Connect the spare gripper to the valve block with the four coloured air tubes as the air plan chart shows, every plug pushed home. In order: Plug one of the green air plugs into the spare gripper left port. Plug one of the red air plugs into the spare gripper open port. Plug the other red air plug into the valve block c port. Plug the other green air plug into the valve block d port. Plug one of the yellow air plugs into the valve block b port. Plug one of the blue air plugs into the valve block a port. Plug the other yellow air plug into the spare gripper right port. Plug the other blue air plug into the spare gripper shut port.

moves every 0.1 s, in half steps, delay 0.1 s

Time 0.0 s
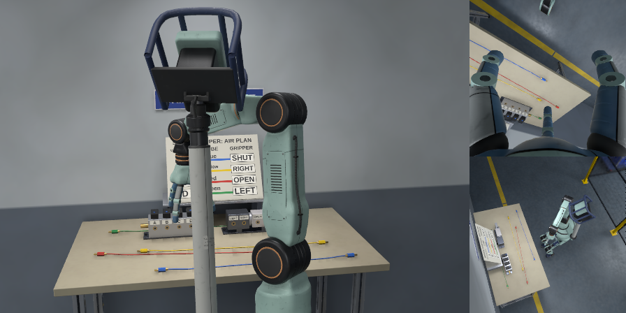C513 R462625602500600499402500480142t500418647i571541647m429541647e530541551

hold
B501501500
B503504500
B505509500
B507513500
B510517500
B513521500
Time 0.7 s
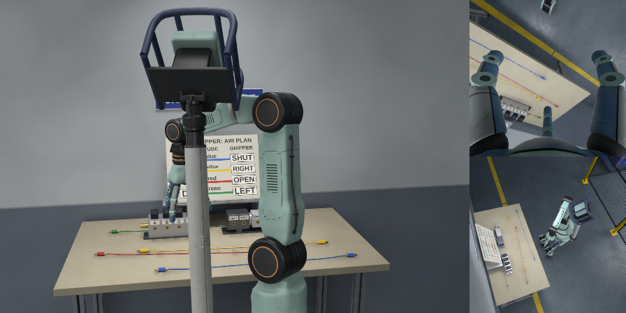C513 R459625603500600499402500480142t500418647i571541647m429541647e526541552

B515524500
B517527500
B518530499
B519533499
B521535500
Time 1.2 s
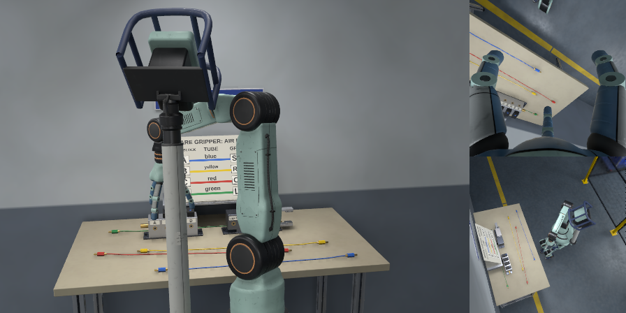C513 R444625608500600499402500480142t500418647i571541647m429541647e511541557

B522536500
B522537500
B522537500
B522537500
B523537499
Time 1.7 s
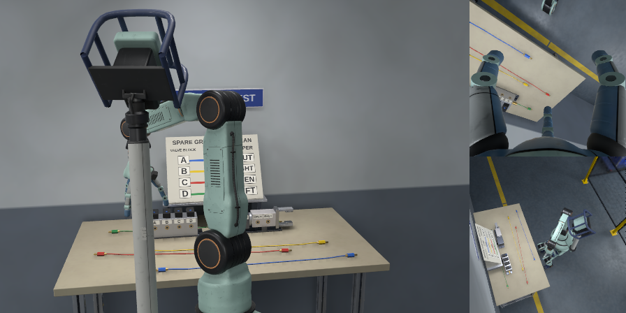C513 R422625616500600499402500480142t500418647i571541647m429541647e489541565

B522536499
B521534500
B519533500
B518531500
B517528500
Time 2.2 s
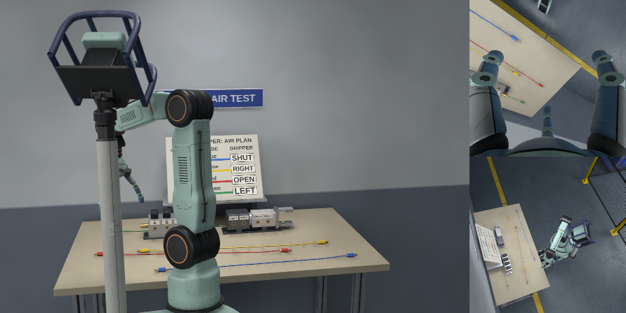C513 R401625624500600499402500481142t500418647i571541647m429541647e468541573

B515524500
B513521500
B511518500
B508514500
B505509500
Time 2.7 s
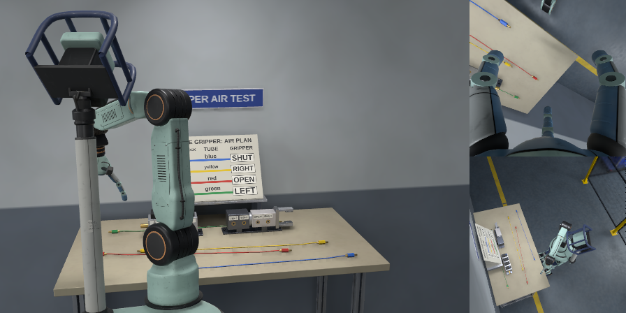C513 R386625629500600499402500481142t500418647i571541647m429541647e454541578

B503505500
hold
hold
hold
hold
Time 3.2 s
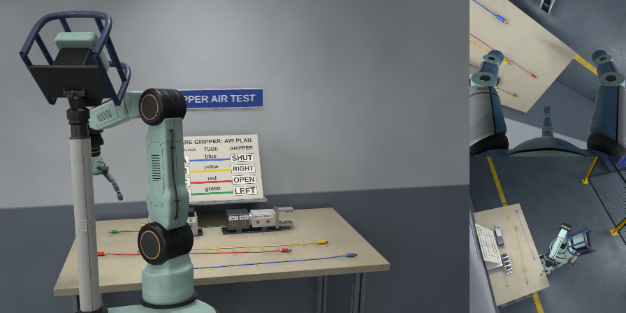C513 R383625630500600499402500481142t500418647i571541647m429541647e451541579

hold
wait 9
R500500502
R498502511504504499500
R495508529510508500500
R490512552516514501500
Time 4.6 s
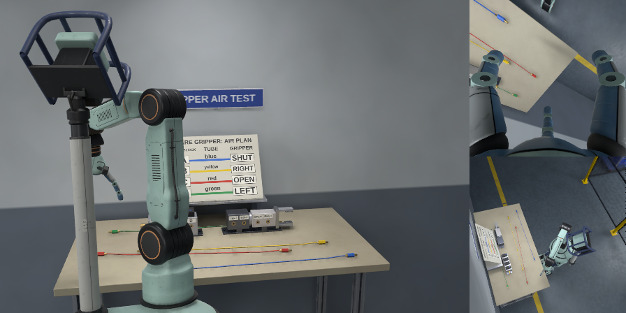C513 R383625631500600501402500482142t500418647i571541647m429541647e450541579

R486516575523520504500
R479518597530526507500
R476518615536530510500
R473518632541530514500
R468518641544530519500
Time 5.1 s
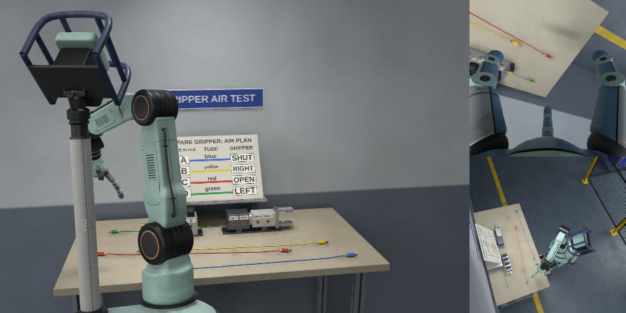C513 R379630654498597523400497502142t500418647i571541647m429541647e443543585

R459516650547528527500
R453516649546522533500
R446520644541514540500
R436526634534508545500
R431536614524500549500
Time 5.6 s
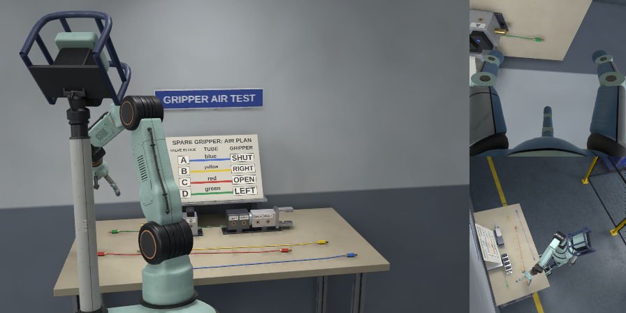C513 R367634694485579559407468519142t500418647i571541647m429541647e431549599

R429550590513492553500
R429566564496484553500
R435574535482478550500
R443578511469476546500
R459590484453474538500
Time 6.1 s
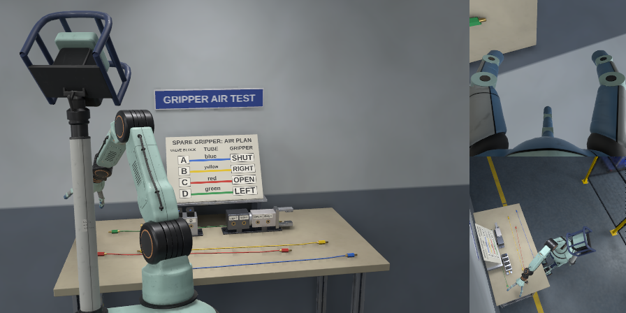C513 R348650716448562559430429512142t500418647i571541647m429541647e422563619

R481586473446476529500
R505556481447484521500
R525518502452494516500
R542494520455500509500
R552488524458504501500
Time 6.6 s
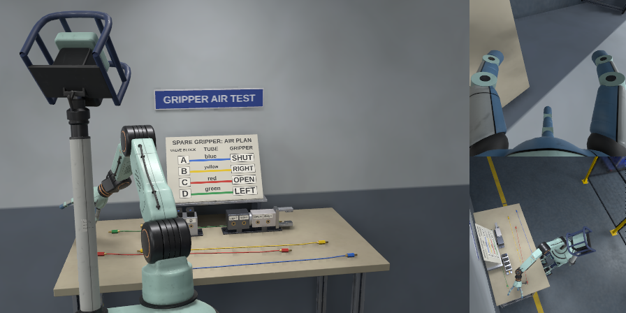C513 R344666711425563521446424538142t500418647i571541647m429541647e422577634

R560490523461508494500
R564496518462510490500
R565498516466510487500
R567500514469510485500
R563502512473512484500
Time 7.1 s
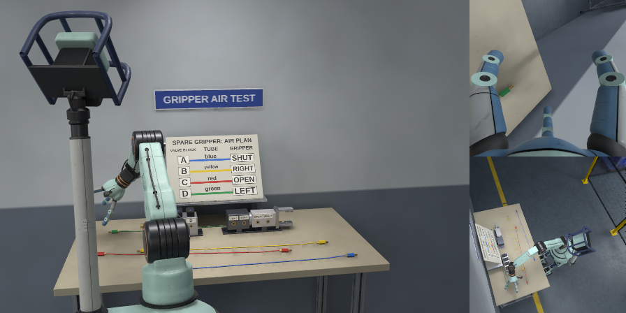C513 R360664716430571501447447566142t500418647i571541647m429541647e429582640

R552502510479512485500
R546502507484510486500
R535502504486508488500
R523502504
R509500503497502496500
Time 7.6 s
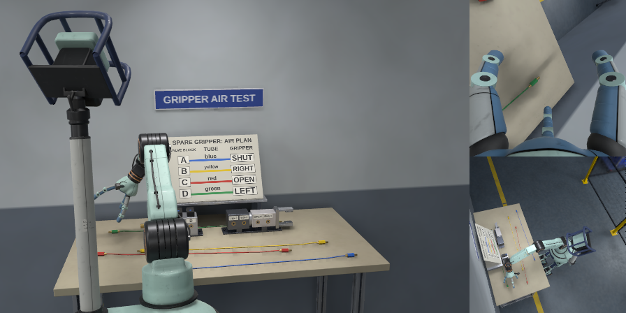C513 R375665718439579493449468580142t500418647i571541647m429541647e433585643

R502498500
hold
hold
hold
R499506504t500512500i490494500m510494500
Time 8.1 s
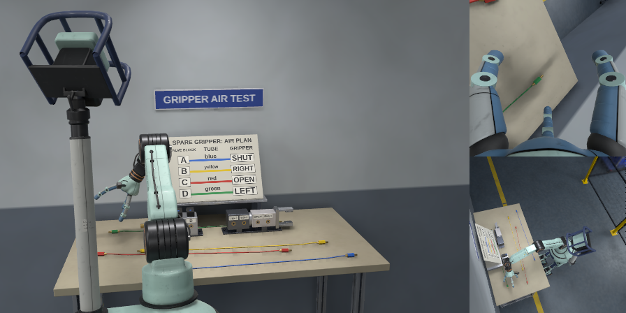C513 R376665718441580492449470581142t500418647i571541647m429541647e433585643

R499510508
R498516512t500511500i491495500m509495500
R499520516t500507499i491495499m509495499
R499522518t500506500i491495500m509495500
R499522518t500505500i491495500m509495500
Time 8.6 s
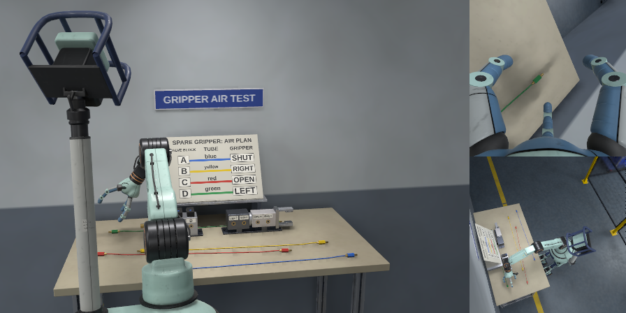C513 R376669722441580492449470581117t500433647i557533647m443533647e432589646

R499522518500498502500t500506500i490494500m510494500
R499524516t500507500i490494500m510494500
R499524516500500500500t500508500i490494500m510494500
R499522516t500508500i490494499m510494499
R500524514t500508500i490494495m510494495
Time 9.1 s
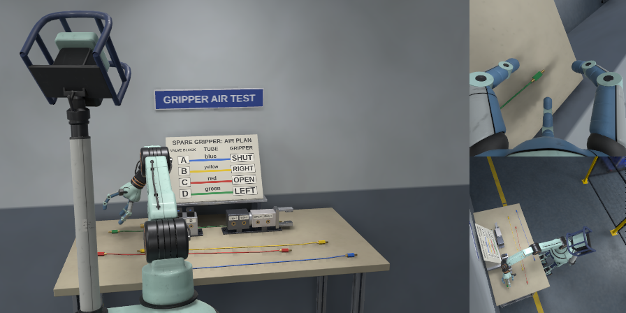C513 R375675726440580491448470580088t500443647i543525647m457525647e432598650

R502526512t500508500i490494491m510494491
R502526512t500508500i489494487m511494487
R504526510t500511494i490494490m510494490
R505528507t500512491i490495494m510495494
R505528505500498500500t500512488i491495498m509495498
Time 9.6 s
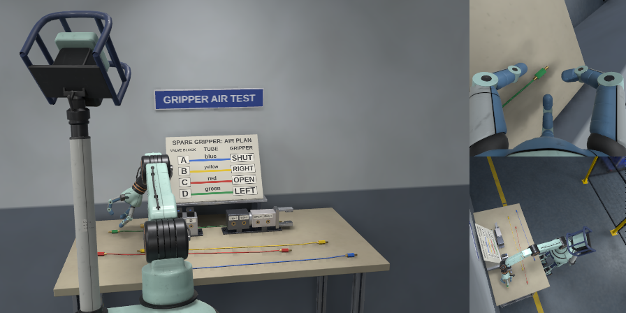C513 R376682729440580492448470580053t500457644i527515633m473515633e432606653

R505524503t500513491i495497500m505497500
R504520501i496497500m504497500
R504514501t500507498i496497500m504497500
R502508500t500505499m504498500
R502504500t500505500
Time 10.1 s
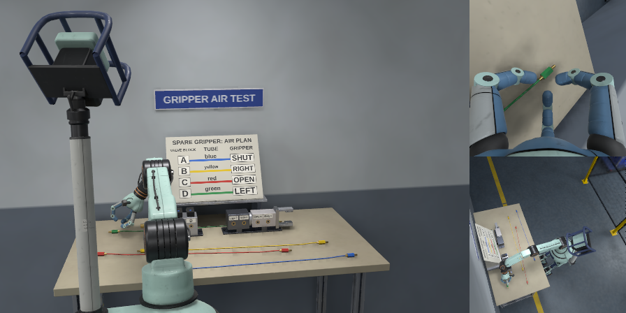C513 R377688730440580491448470580030t500473633i518510633m482510633e432610654

R500502500t500505500i499500500
Rt500504499i498499499m502499499
Rt500506497i493497496m506496496
Rt500501499i497499499m502499499
Rt500504498i495497497m505497497
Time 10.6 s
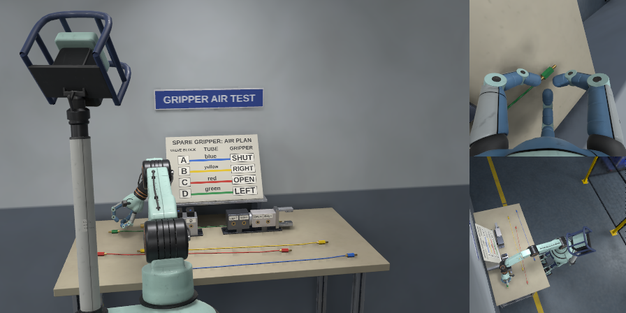C513 R377688730440580491448470580018t500481631i514508631m486508631e432611654

Rt500500502i504502502m496502502
hold
hold
R496508503
R492518503
R490526504
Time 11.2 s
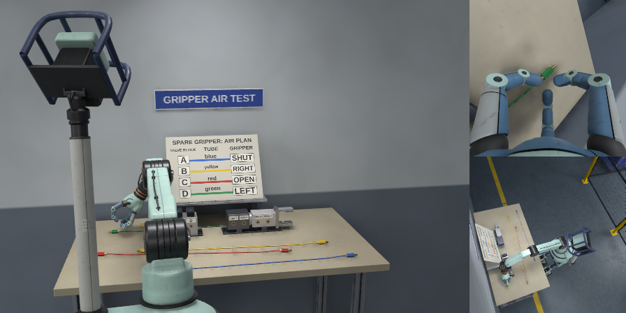C513 R377689730440580491448470580022t500481633i516509632m484509632e432611655

R491528506502502502500
R492526503
R496520501
R498516500
R500512500t500506499i496498500m504498500
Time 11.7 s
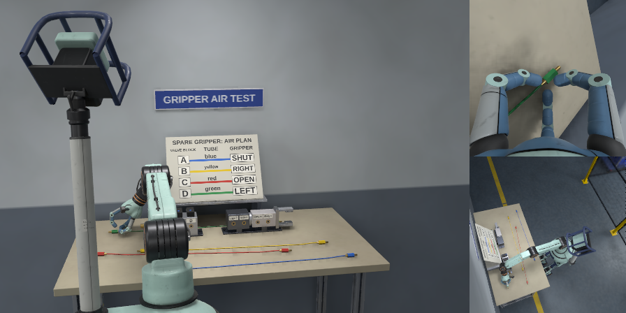C513 R375695731440580492449469580022t500481633i516510632m483509632e431617656

R500508500t500506499
R500506500t500505500i496498500m504498500
R500506500t500504500i496498500m504498500
Rt500503501i496498500m504498500
R498506502t500504501i496497500m504498500
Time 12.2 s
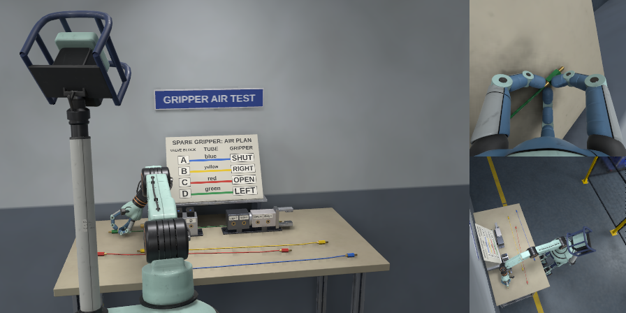C513 R375697731440580492449469580011t500488632i512507632m487507632e431618656

Rt500504500i501500500m504498500
R500504500t500499500i500501500m504497500
Rt500501499i498499499m501499499
R498502500t500503498i495497498m504497497
Rt500504497i494497497m504497496
